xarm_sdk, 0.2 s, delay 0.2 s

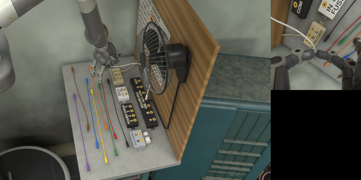R 612 155 128, 30 18 -94, -89 -30 -34, 3, tips 0 -16 158, 30 97 175, 0 10 161, -30 95 176. Base. Camera 222 -960 1211, 30 61 -73, 93 -37 7
arm.set_servo_cartesian([612.2, 155.0, 128.1, -159.9, 3.8, -69.8])
arm.set_gripper_position(15)
arm.move_thumb(0.0, -15.6, 157.9)
arm.move_index(30.3, 97.1, 175.3)
arm.move_middle(0.0, 10.5, 160.8)
arm.move_ring(-30.3, 95.1, 176.5)
base.move(0.0, 0.0, 0.0)

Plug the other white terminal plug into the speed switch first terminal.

arm.set_servo_cartesian([628.1, 46.7, 136.2, -158.9, -17.5, -68.8])
arm.set_gripper_position(0)
arm.move_thumb(0.0, -1.6, 148.9)
arm.move_index(30.3, 94.2, 176.4)
arm.move_middle(0.0, -12.6, 144.8)
arm.move_ring(-30.3, 94.7, 176.7)
